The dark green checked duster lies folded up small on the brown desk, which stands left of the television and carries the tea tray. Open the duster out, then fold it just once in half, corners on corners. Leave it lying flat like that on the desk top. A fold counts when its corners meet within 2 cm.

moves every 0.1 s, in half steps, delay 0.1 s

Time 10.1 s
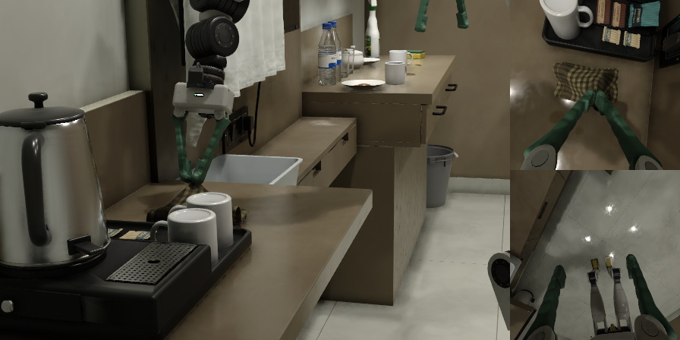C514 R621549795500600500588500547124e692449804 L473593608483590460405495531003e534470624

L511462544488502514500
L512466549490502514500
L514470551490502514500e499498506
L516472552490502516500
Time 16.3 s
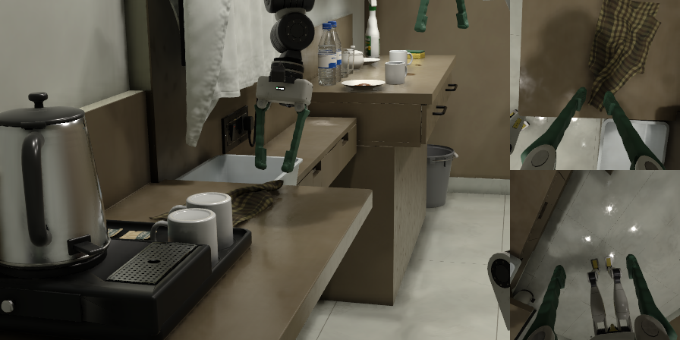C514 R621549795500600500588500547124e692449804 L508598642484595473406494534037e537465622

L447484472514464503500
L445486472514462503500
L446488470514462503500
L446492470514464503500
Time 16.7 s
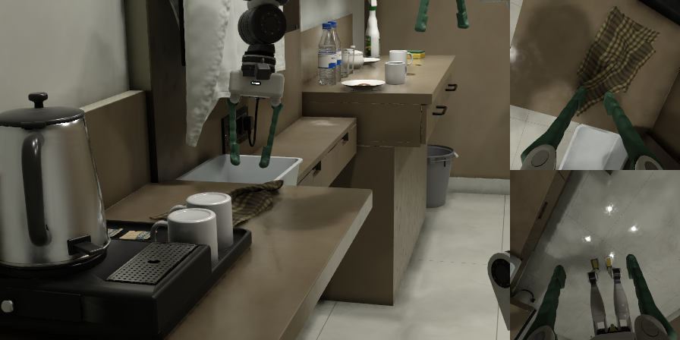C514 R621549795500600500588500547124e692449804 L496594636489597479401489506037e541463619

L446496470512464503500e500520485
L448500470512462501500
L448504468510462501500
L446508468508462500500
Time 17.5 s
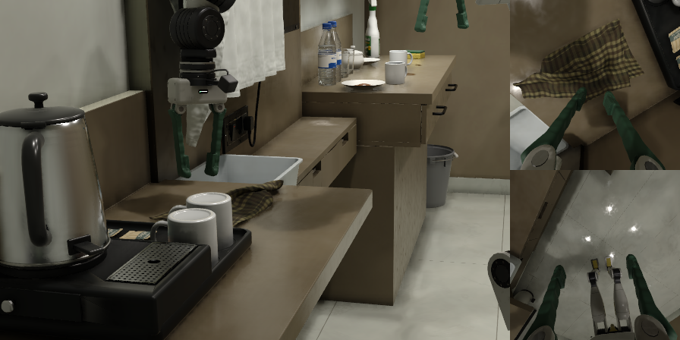C514 R621549795500600500588500547124e692449804 L473596622497600492414493449037e536475618

L447522466508462500500
L447522466508464500500
L457518473506470500500
L477510486
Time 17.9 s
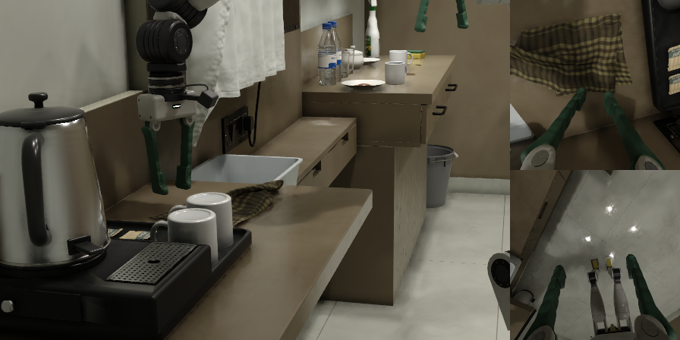C514 R621549795500600500588500547124e692449804 L462600614500600499432499427037e529488623

hold
L499496498500500502500
hold
L500500500
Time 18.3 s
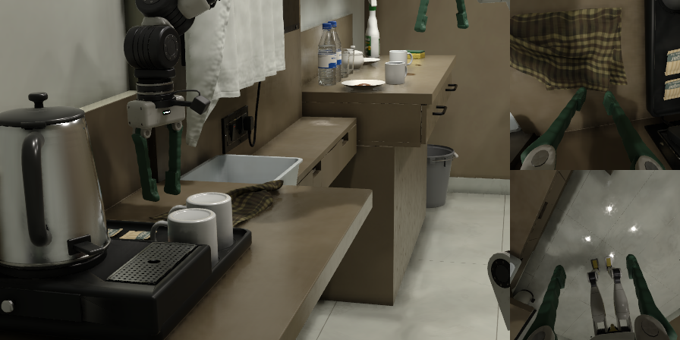C514 R621549795500600500588500547124e692449804 L459601612500600500437500422037e527492625

hold
hold
L498522501505486497500
L497544503508476494500
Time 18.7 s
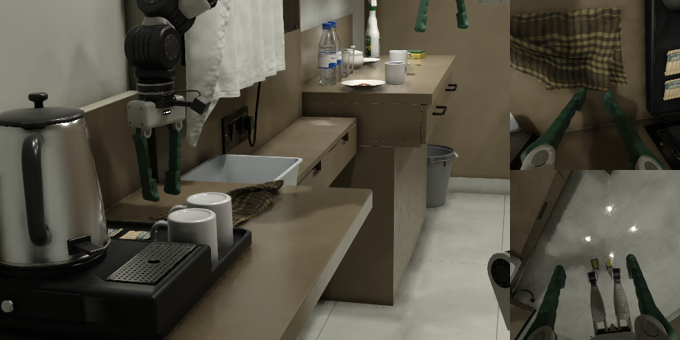C514 R621549795500600500588500547124e692449804 L459602612500600500437500422037e527492624

L497544503505482495500
L498524501
L500508500
L502502500500500500500
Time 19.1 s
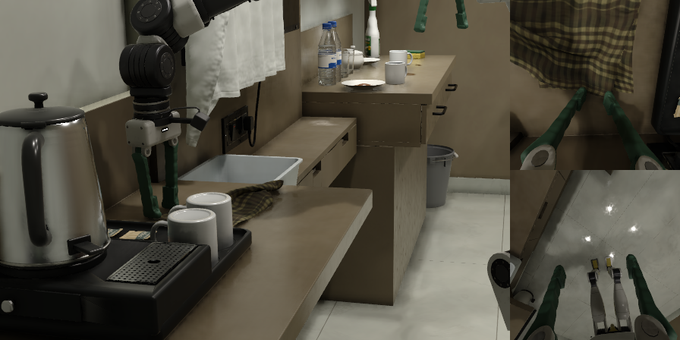C514 R621549795500600500588500547124e692449804 L458609613503600504447505415036e525500628

hold
hold
hold
hold
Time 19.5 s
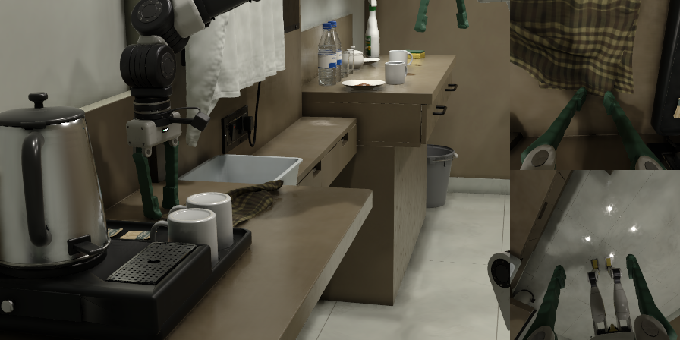C514 R621549795500600500588500547124e692449804 L458609613503600504447505415036e525501628

L500502502502500500493
L497502503500500500490
L499502506500500500490
L500502506500500500486
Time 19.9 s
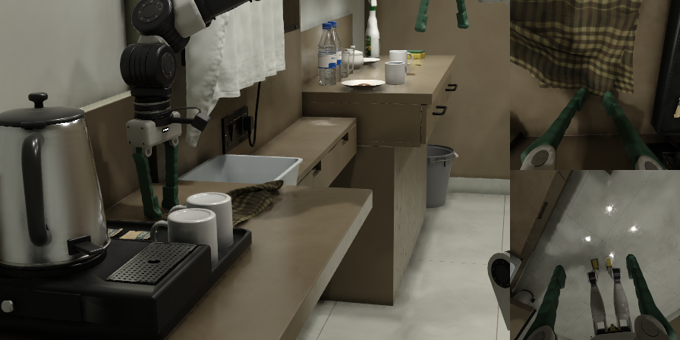C514 R621549795500600500588500547124e692449804 L458609613503600504447505415030e525501628

L502502509
L500500506500500500491
L500500506
L502502509500500500495
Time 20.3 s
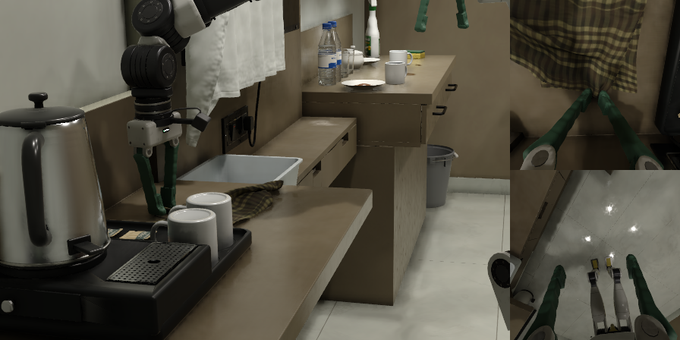C514 R621549795500600500588500547124e692449804 L458609615503600504447505415010e525500628

L504502509500500500495
L502500507
L503498505
L503498505
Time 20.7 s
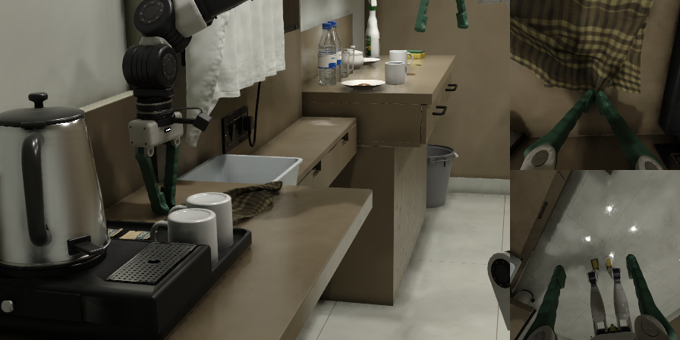C514 R621549795500600500588500547124e692449804 L459610616503600504447505415003e525499627

hold
L503498503
L504492501
L505482497
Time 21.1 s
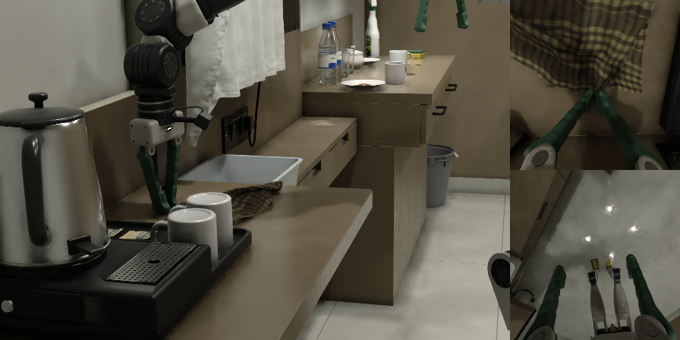C514 R621549795500600500588500547124e692449804 L459609617503600504447505415003e526498627

L511466490
L514456485
L511468488
hold
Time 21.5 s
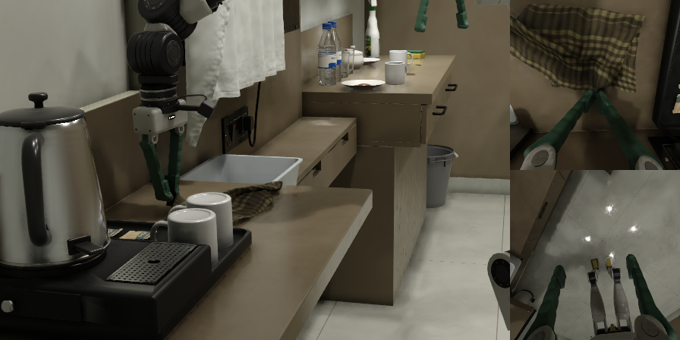C514 R621549795500600500588500547124e692449804 L461603615502600504447504415003e528492623

hold
hold
L500500500
hold
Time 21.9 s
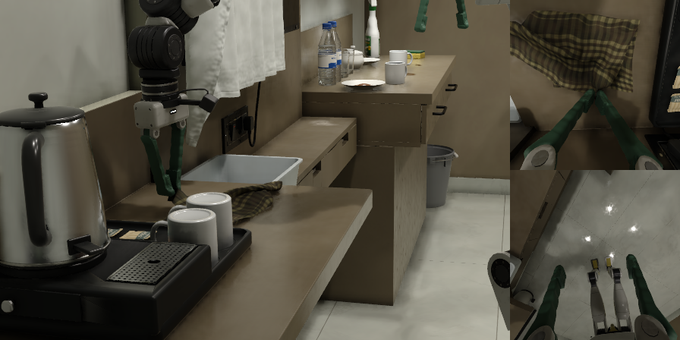C514 R621549795500600500588500547124e692449804 L462602615503600504447505415003e528491623

L510484494501500502500
L529460485503498505500
L547440477504494509500
L560434474504494509500
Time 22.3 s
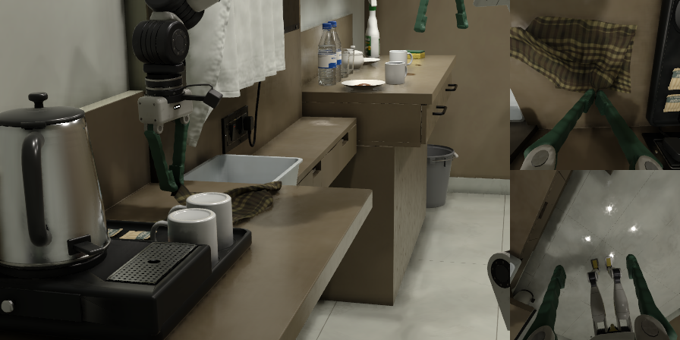C514 R621549795500600500588500547124e692449804 L464598613501600505447504415003e532485619

L567434474504494509500
L569440474505492512500
L575446474507490514500
L583454474507492514500
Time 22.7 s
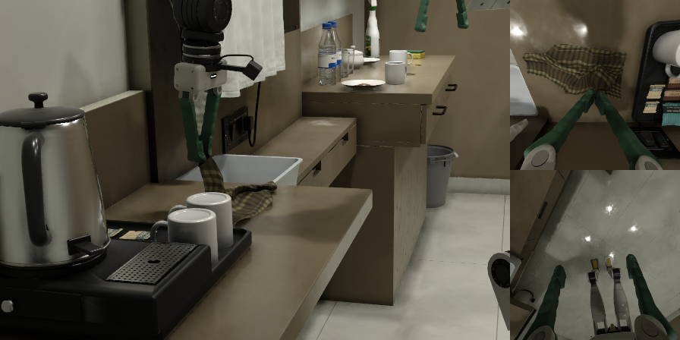C514 R621549795500600500588500547124e692449804 L478584608492599507452502412003e552469604

L587466473507492514500
L588482471507490514500
L578496470507490512500e606484465
L556506475504494509500e558464498
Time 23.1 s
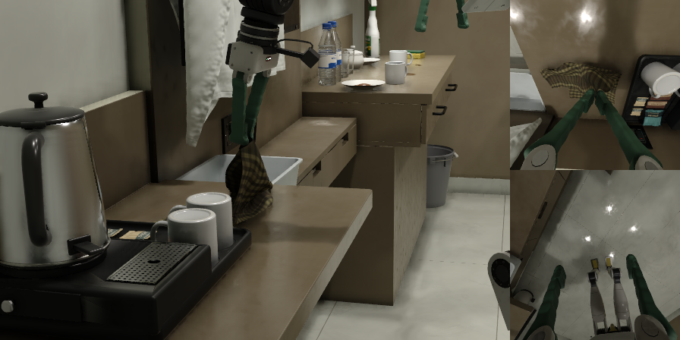C514 R621549795500600500588500547124e692449804 L497576602479597510458500409003e578462591

L536512482502498507500e503436536
L528512487503498503500e476430552
L528510487503498503500e481452541
L529510485503496505500e492472523
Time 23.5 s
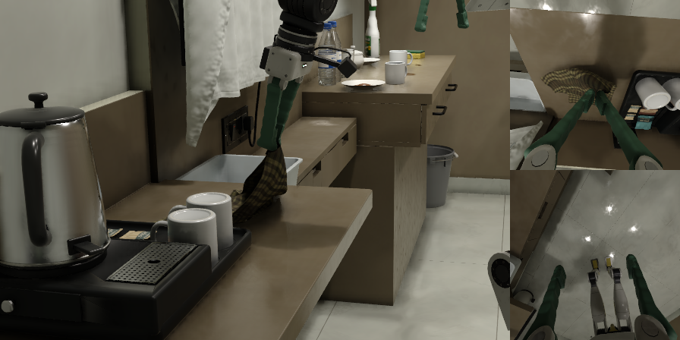C514 R621549795500600500588500547124e692449804 L507578598473596512461500408003e583451596

L537518478502496507500e499486510
L550536465503494511500e507502496
L558552459505492514500e508518484
L552560460503494511500e497532479
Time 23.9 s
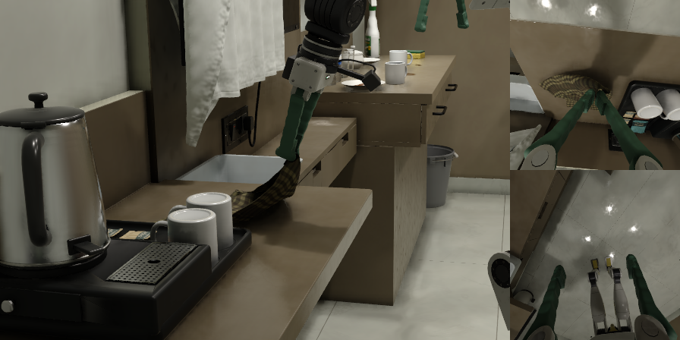C514 R621549795500600500588500547124e692449804 L515583593468594512464500407003e583447598

L541562463502494509500e483540479
L530562464502496507500e470546482
L521562466502496507500e475554477
L514562469502496507500e493560469
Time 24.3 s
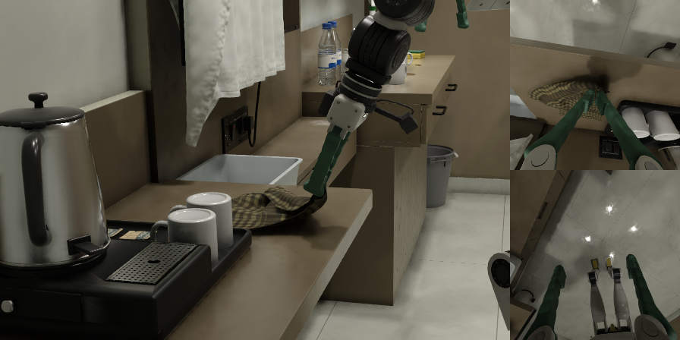C514 R621549795500600500588500547124e692449804 L525596585460591513468500405003e580455594

L508550475500496506500
L505526487
hold
L500498502
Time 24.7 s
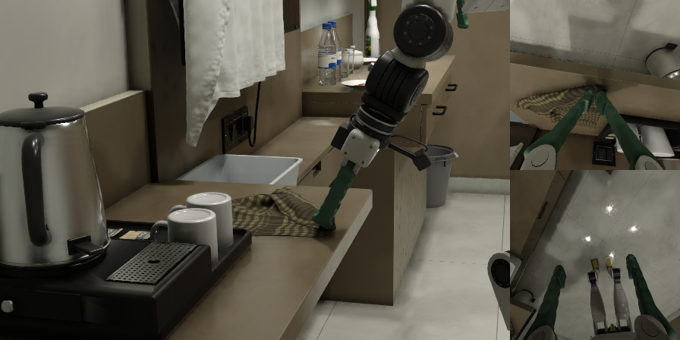C514 R621549795500600500588500547124e692449804 L527606579456589513471500404003e580466589

hold
hold
L500500500500500500515
L500500500
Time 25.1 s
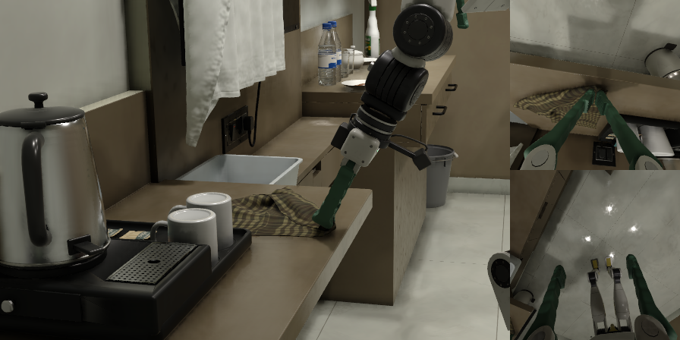C514 R621549795500600500588500547124e692449804 L527606580456589513471499404003e580465589

hold
hold
hold
hold
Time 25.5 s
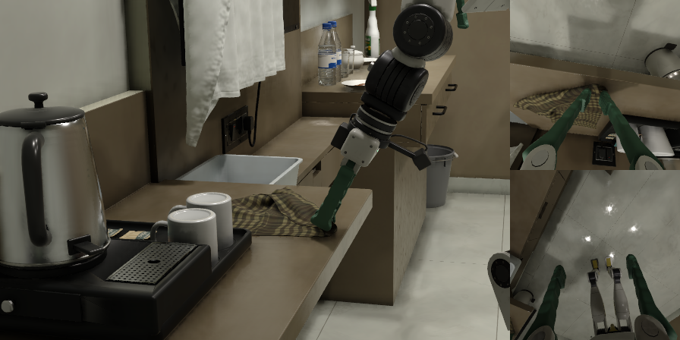C514 R621549795500600500588500547124e692449804 L527606580456589513471499404018e580465589

L500500500500500500516
L502498499
L504496499500500500511
L507488498
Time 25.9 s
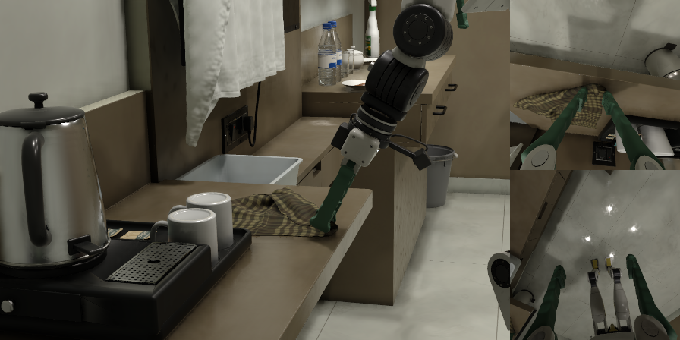C514 R621549795500600500588500547124e692449804 L527606580456589513471499404034e580465589

L511478497500500498500
L515462500498502491500
L515448508494504482500
L505442530493508478500
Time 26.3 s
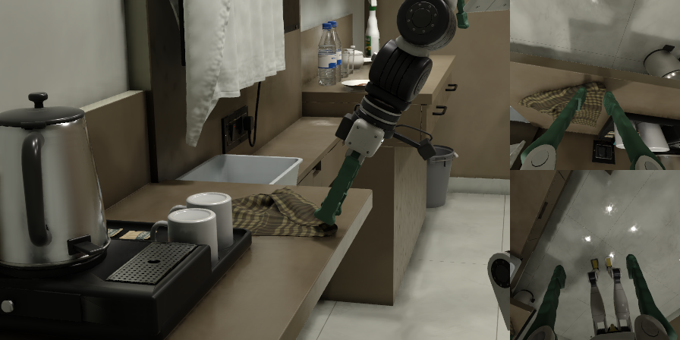C514 R621549795500600500588500547124e692449804 L529601579459590513470500405036e580460591

L496446555493512478500
L496466548494508484500
L498488522498504491500
hold
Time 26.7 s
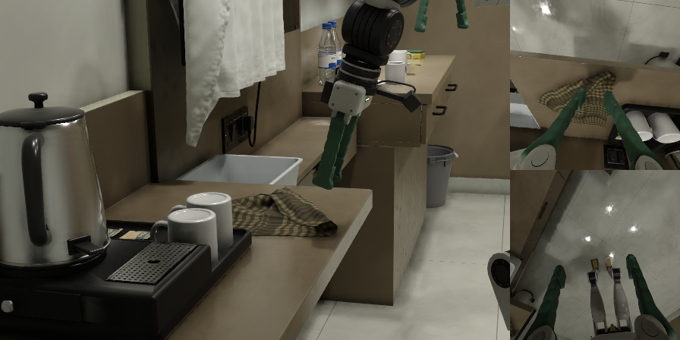C514 R621549795500600500588500547124e692449804 L529590587474596509465499406036e571446605

hold
L479496534498510500500
L457494570497522497500
L449496584496526493500
